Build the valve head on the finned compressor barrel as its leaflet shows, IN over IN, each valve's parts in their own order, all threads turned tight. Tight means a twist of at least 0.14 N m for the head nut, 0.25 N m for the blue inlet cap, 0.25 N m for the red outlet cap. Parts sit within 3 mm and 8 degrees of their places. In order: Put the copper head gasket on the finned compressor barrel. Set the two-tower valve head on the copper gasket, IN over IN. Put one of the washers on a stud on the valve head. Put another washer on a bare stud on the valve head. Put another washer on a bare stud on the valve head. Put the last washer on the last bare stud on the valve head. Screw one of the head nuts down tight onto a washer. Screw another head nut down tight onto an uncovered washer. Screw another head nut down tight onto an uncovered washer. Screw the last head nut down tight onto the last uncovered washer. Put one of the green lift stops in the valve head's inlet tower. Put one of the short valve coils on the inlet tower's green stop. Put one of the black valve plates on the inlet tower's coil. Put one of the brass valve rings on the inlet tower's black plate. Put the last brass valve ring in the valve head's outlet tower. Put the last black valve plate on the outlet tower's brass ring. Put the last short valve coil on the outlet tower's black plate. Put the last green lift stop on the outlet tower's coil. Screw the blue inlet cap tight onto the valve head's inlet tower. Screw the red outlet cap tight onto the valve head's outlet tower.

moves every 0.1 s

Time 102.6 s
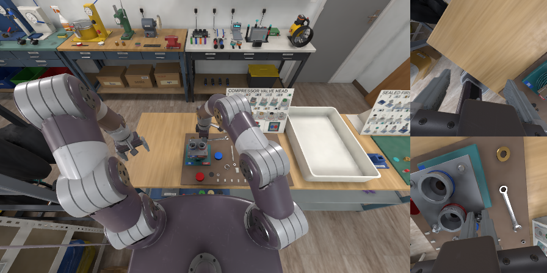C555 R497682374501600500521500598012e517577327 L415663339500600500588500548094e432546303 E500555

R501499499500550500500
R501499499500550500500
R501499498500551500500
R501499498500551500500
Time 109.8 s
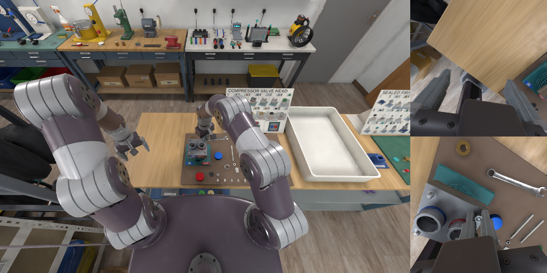C555 R497683374500600500584500554012e517577327 L415663339500600500588500548094e432547303 E500555

R500499499500552500500
R500499499500553500500
R500499499500553500500
R500499499500552500500e499498503 Le500500500
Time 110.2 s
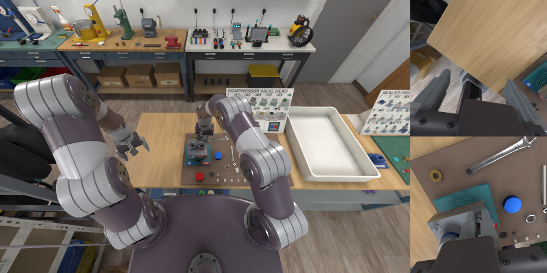C555 R497683374500600499597500476012e517578327 L415663339500600500588500548094e432547303 E500555

R500499499500552500500
R501499499501552500500
R501499499501552500500
R501499499500552500500
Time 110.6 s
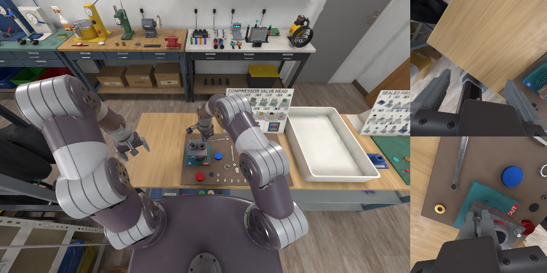C555 R497683374500600500550500413012e518577328 L415663339500600500588500548094e432547303 E500555

R501499499500552500500
R501499499500552499500
R501499499500551499500
R501499499500552500500
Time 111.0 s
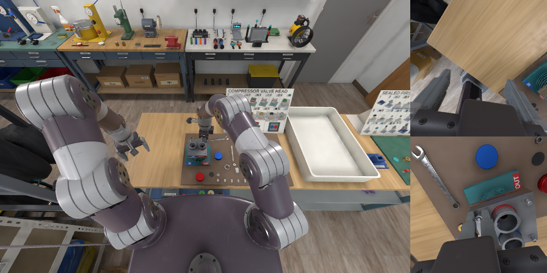C555 R497683374500600500472500404012e517577327 L415663339500600500588500548094e432547303 E500555

R501499499500549500500
R501499499500529500500
R501499499500510500500
hold
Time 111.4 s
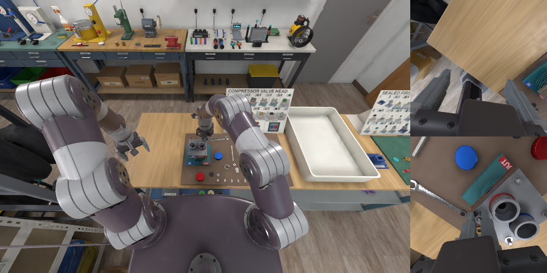C555 R497683374500600500440500420012e517577328 L415663339500600500588500548094e432547303 E500555

hold
R501499499500500500510
R501499499500500500506
hold
hold
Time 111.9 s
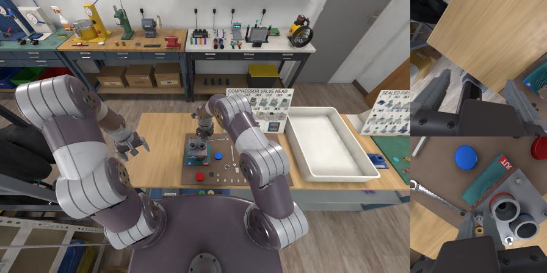C555 R497683374500600500440500420018e518577328 L415663339500600500588500548094e432547303 E500555

R501499499500488500500
R501499499500466500500
R501499499501452500500
R501499499500449501500
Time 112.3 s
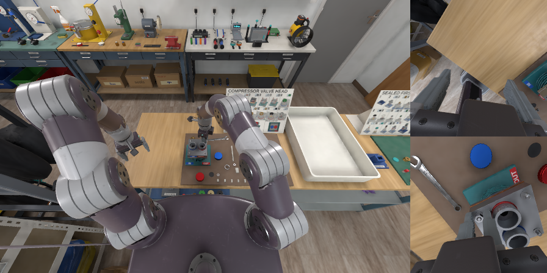C555 R497683374500600500479500402018e517577327 L415663339500600500588500548094e432547303 E500555

R501499499500448501500
R501500499500448501500
R501499498500448500500
R501499499500448500500
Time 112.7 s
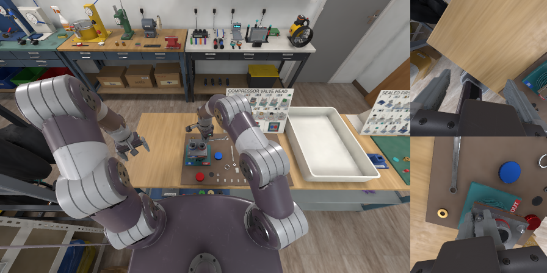C555 R497683374500600500556500417018e517577327 L415663339500600500588500548094e432547303 E500555

R501499499500448501500
R501499499500448501500
R501499499500448500500
R501499499500448500500
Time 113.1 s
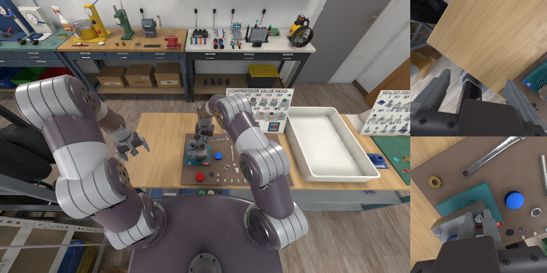C555 R497683374500600500599500483018e517577327 L415663339500600500588500548094e432547303 E500555

R501499499500447500500
R501499499500447500500
R501499499500448501500
R501499499500448501500
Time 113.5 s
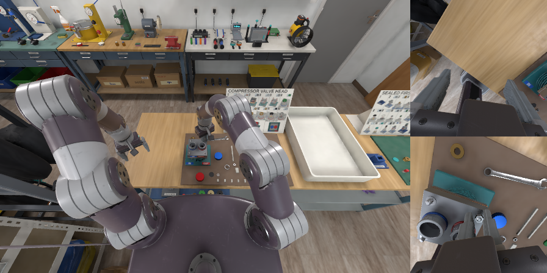C555 R497683374500600500580500560018e518578327 L415663339500600500588500548094e432547303 E500555

R501499499500448500500
R501499499500447500500
R501499499500448500500
R501500499500448501500
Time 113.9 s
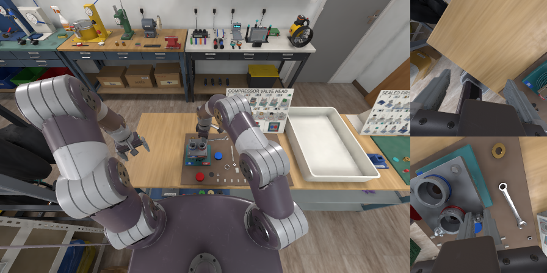C555 R497683374501600500512500599018e517578327 L415663339500600500588500548094e432547303 E500555

R501500499500448501500
R501499499500447500500
R501499499501448500500
R501499498500448501500
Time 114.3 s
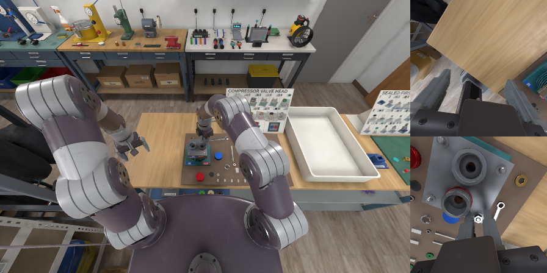C555 R497683374501600500437500578018e517578327 L415663339500600500588500548094e432547303 E500555

R501499498500448501500
R501499500500448501500
R501499499500460500500
R501499499500481500500
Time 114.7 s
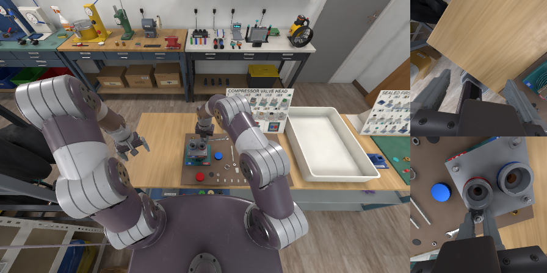C555 R497683374501600500401501516018e517578327 L415663339500600500588500548094e432547303 E500555

hold
hold
hold
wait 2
R502499498
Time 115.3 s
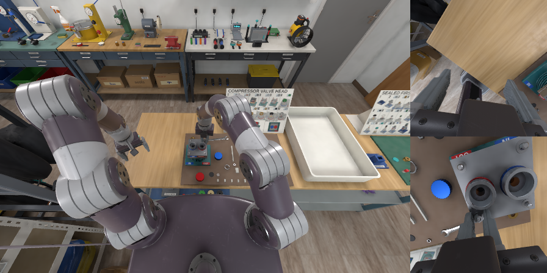C555 R497683374500600500401500512018e517578327 L415663339500600500588500548094e432547303 E500555

hold
hold
hold
R501499499501500500491
hold
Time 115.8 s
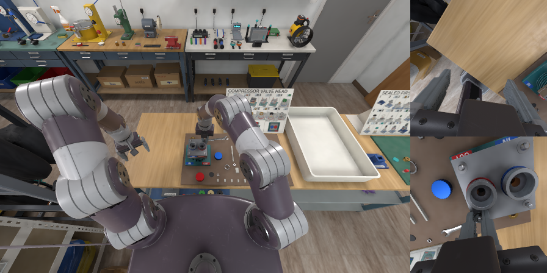C555 R497683373500600501401500512012e517577327 L415663339500600500588500548094e432547303 E500555

R501499499
hold
R501499499500512500496
R501499499500533500500
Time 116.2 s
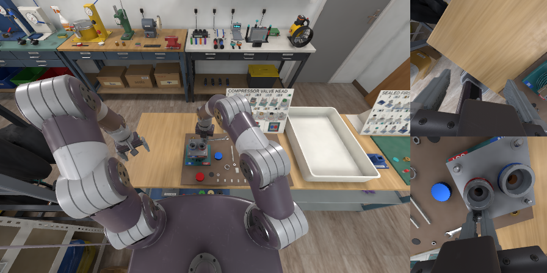C555 R497683373500600500404500527012e517577327 L415663339500600500588500548094e432547303 E500555

R501499499500547500500
R502499499500552500500
R502499499500552500500
R502499499500552499500
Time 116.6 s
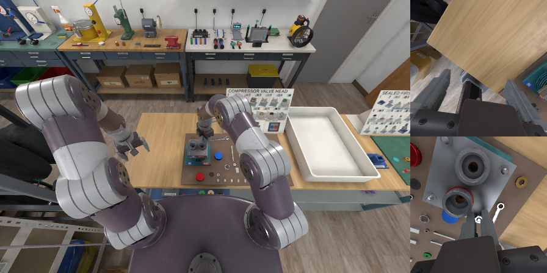C555 R497683374500600500443500582012e518577327 L415663339500600500588500548094e432547303 E500555

R502499499500552499500
R502499499500553500500
R502499499500552500500
R502499498499552500500
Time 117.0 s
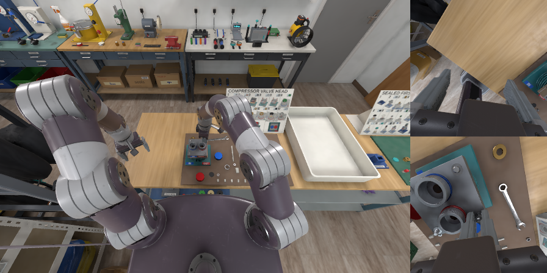C555 R497683374500600500530500596012e518578327 L415663339500600500588500548094e432547303 E500555

R502499498499552500500
R502499498500552499500
R502499498500552499500
R502499498499552500500
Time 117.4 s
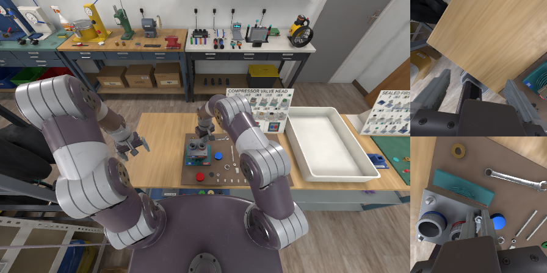C555 R497683374500600500584500554012e518578327 L415663339500600500588500548094e432547303 E500555

R502499498499552500500
R501499498500552500500
R501499498500553499500
R501499498500552499500
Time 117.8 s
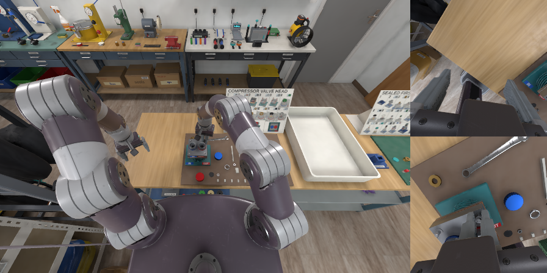C555 R497683374500600500594500467012e518578327 L415663339500600500588500548094e432547303 E500555

R501499498500552500500
R501499498500553500500
R501499498500552500500
R501499498500552500500
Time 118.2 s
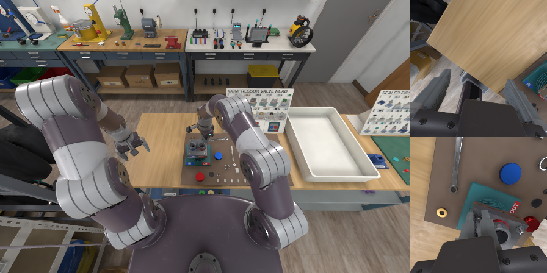C555 R497683373500600500542500409012e518578327 L415663339500600500588500548094e432547303 E500555

R501499498500552500500
R501499498500553500500
R501499499500552500500
R501499499500552499500
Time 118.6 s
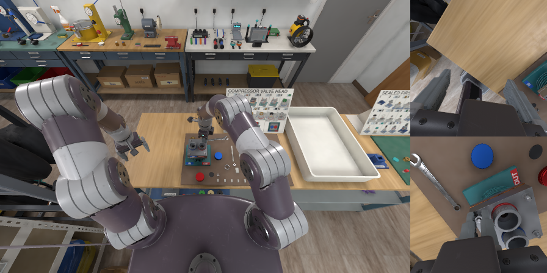C555 R497683374500600500463500407012e518578327 L415663339500600500588500548094e432547303 E500555

R501499499500540500500
R501499499500519500500
hold
hold
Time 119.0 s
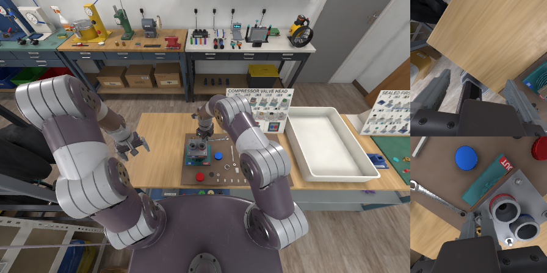C555 R497683374500600500440500420012e518578327 L415663339500600500588500548094e432547303 E500555

R501499499500500500510
R501499499500500500506
R501499499500496500500
R501499499500477500500
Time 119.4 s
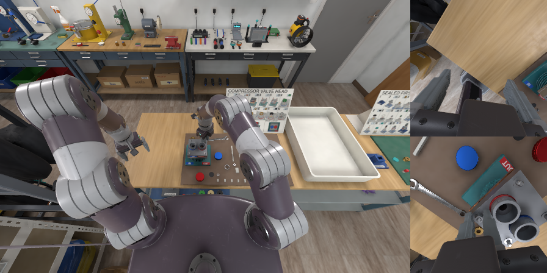C555 R497683374500600500442500419018e518578327 L415663339500600500588500548094e432547303 E500555

R501499499501458501500
R501499499500450501500
R501499499500447500500
R501499499500448500500
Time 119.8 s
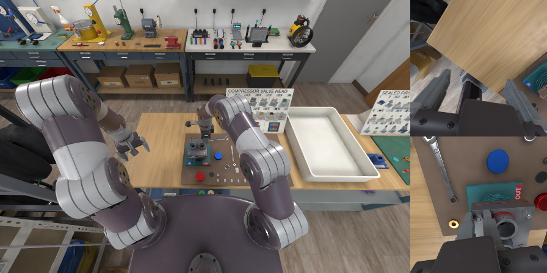C555 R497683374500600500520500402018e518578327 L415663339500600500588500548094e432547303 E500555

R501499499500448501500
R501499499500448501500
R501499499500447501500
R501499498500448500500
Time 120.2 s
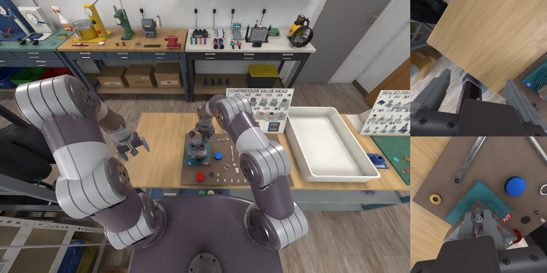C555 R497683374499600500578500438018e518578327 L415663339500600500588500548094e432547303 E500555

R501499498500448500500
R501499499500448500500
R501500499500448500500
R501500499500448501500
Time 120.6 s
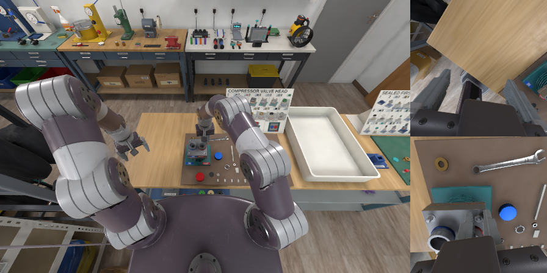C555 R497684373500600500597500523018e518578327 L415663339500600500588500548094e432547303 E500555

R501499499500448501500
R501498499500447500500
R501499499500447500500
R501499499500449500500
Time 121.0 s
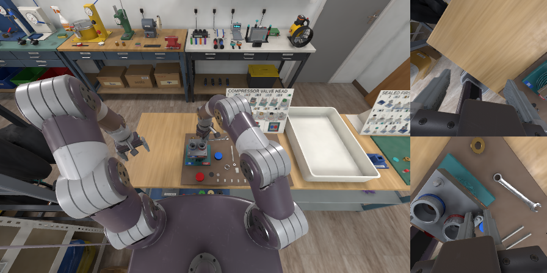C555 R497683373500600500559500581018e518578327 L415663339500600500588500548094e432547303 E500555

R501499499500448500500
R501499499500448501500
R501499499500448501500
R501499499500448500500
